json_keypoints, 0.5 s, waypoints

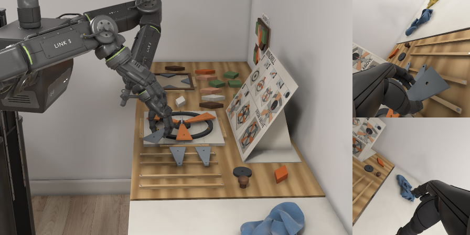R 451 -279 321, 0 0 -100, 100 0 0, 81, tips 13 -10 103, 18 89 104, 3 90 105, -11 90 102, -24 88 86. L 432 57 82, 0 0 -100, -94 35 0, 30, tips 12 -17 105, 20 -60 106, 5 -58 105, -8 -34 48, -18 -35 43. Base. Camera 693 -1381 787, -13 90 -41, 99 15 1
{"right": {"points": [451.0, -279.6, 440.5, 400.7, -279.2, 320.5, 501.3, -279.0, 320.5], "thumb": [12.6, -10.4, 103.3], "index": [17.7, 89.0, 104.3], "middle": [3.3, 89.6, 105.3], "ring": [-10.5, 89.9, 102.2], "little": [-23.7, 87.8, 85.8]}, "left": {"points": [431.3, 57.5, 202.1, 408.6, 66.0, 82.0, 455.0, 48.4, 82.2], "thumb": [12.2, -16.7, 104.7], "index": [20.2, -59.9, 105.6], "middle": [5.2, -57.9, 105.1], "ring": [-8.1, -34.1, 48.0], "little": [-18.2, -34.5, 43.0]}, "base": [0.0, 0.0, 0.000]}

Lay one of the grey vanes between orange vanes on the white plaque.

{"right": {"points": [450.7, -278.1, 441.0, 400.4, -278.0, 321.0, 501.0, -277.9, 321.0], "thumb": [12.5, -10.3, 103.3]}, "left": {"points": [421.0, 192.1, 189.9, 408.4, 204.0, 69.8, 433.6, 179.8, 69.9], "thumb": [13.4, -31.9, 101.6], "index": [19.2, -51.2, 103.7], "middle": [4.7, -51.5, 103.2], "ring": [-8.1, -35.2, 47.0], "little": [-17.8, -33.9, 43.4]}, "base": [0.0, -0.1, 0.000]}
